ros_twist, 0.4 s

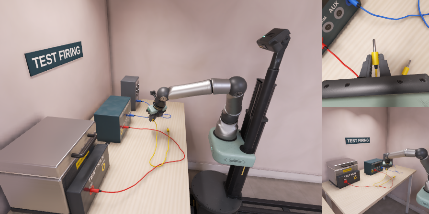R 547 168 100, 30 -33 -89, -73 -68 1, 14. Base. Camera 424 1134 658, 7 -90 -44, -99 -10 6

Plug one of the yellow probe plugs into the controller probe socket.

twist: {linear: {x: 0.033, y: 0.119, z: 0.002}, angular: {x: 0.00, y: 0.00, z: 0.70}}
gripper: {position: 0.000}
cmd_vel: {linear: {x: 0.000, y: 0.000}, angular: {z: 0.000}}
